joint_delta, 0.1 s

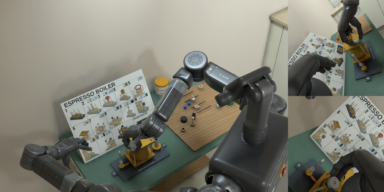R joints 98 15 -108 106 52 -81 106, 476 -1 154, 3 -1 -100, 99 -12 3, 24, tips 14 28 124, 24 66 125, 5 67 125, -10 43 57, -22 41 52. L joints 78 22 -45 31 103 -98 -88, 596 195 208, -4 -28 -96, 10 95 -28, 96, tips 15 12 123, 21 -106 124, 4 -106 125, -13 -107 122, -28 -104 102. Torso joints 291. Base. Camera -147 727 1281, 45 -60 -66, -83 -56 -6

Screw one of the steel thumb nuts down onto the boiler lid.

R517591474529487739230501t500500500i500501500m500500500r500500501l500501502 L500499500496499500497500 T501 B500500500
